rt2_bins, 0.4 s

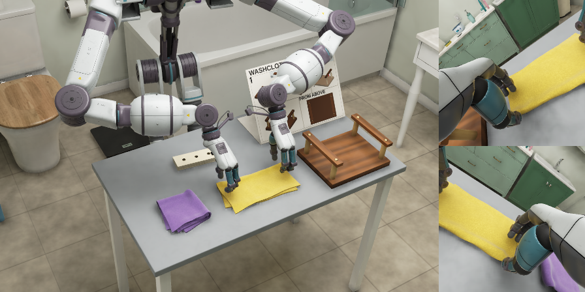R 618 22 846, 0 1 -100, 99 16 0, 49, tips 21 24 153, 33 92 154, 9 93 155. L 584 248 848, 0 2 -100, -99 -17 0, 48, tips 21 -24 153, 33 -93 155, 9 -92 154. Base. Camera 1981 -495 2221, -72 26 -64, 32 95 2

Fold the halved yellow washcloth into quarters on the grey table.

0 133 132 148 130 129 151 149 128 128 128 128 128 128 128 128 128 129 125 146 128 128 106 149 128 128 128 128 128 128 128 128 128 128 128 128
